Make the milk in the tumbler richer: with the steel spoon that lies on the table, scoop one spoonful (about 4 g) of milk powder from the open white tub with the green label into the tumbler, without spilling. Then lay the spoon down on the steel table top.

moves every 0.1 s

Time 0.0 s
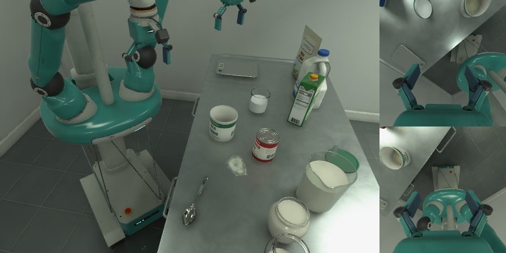C542 R474583405500600500418500443096e410551423 L538582483500600500418500443096e478543518

R500499500 L500499500
R498499499 L499501497500501500500
R494499498 L497504492500502500494
R488499495 L495509484499504500500
R482498492 L494514474499506499492
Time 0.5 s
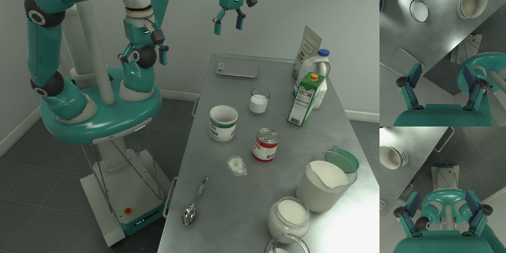C542 R471584404500600500418500443096e407550422 L537585478500600499416500447089e478543518

R476498488 L492519465499508499500
R470498485 L490524458499510499492
R465499483 L489526455498511500500
R461499482 L489526454498511500492
R459498480 L490526455498511499500
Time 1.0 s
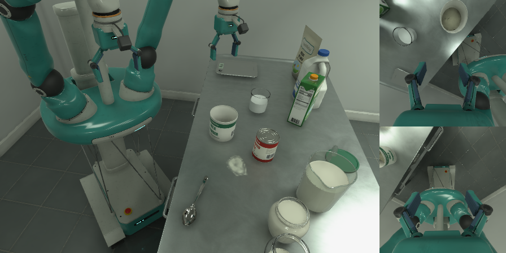C542 R453584395500600500418500443096e390544420 L532599454501600498407500463071e483544511

R457498479 L490526455498511499492
R457498479 L489526454497511500500
R458498480 L489527454497510500492
R460499481 L490526455498510500500
R464499483 L490526455498511500493
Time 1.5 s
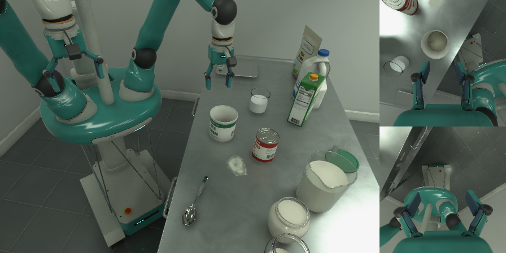C542 R430584384501600500418501443096e372542420 L526614430501600495402500482057e489546496

R469499485 L490526454497511499500
R474498488 L490526454497511499493
R481498492 L490526454498511500500
R488498495 L490526454498511500492
R494499497 L490527454498511500500
